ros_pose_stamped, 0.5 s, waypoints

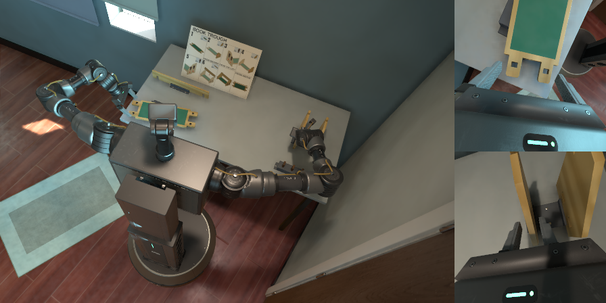R 587 -504 106, 61 -4 -79, -6 -100 1, 36. L 448 394 52, 8 -47 -88, -99 -17 0, 110. Base. Camera -431 -278 1569, 47 6 -88, 32 -94 10
right_pose: {position: {x: 0.5867, y: -0.5037, z: 0.1056}, orientation: {x: 0.946, y: -0.027, z: 0.324, w: 0.013}}
right_gripper: {position: 0.0364}
left_pose: {position: {x: 0.4480, y: 0.3937, z: 0.0515}, orientation: {x: 0.741, y: -0.624, z: 0.190, w: 0.159}}
left_gripper: {position: 0.1100}
base: {forward: 0.0000, left: 0.0000, turn_left: 0.000}

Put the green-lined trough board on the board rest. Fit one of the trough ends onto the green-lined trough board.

right_pose: {position: {x: 0.6176, y: -0.5058, z: 0.0661}, orientation: {x: 0.945, y: -0.027, z: 0.326, w: 0.013}}
left_pose: {position: {x: 0.4517, y: 0.3765, z: 0.0235}, orientation: {x: 0.741, y: -0.624, z: 0.189, w: 0.160}}
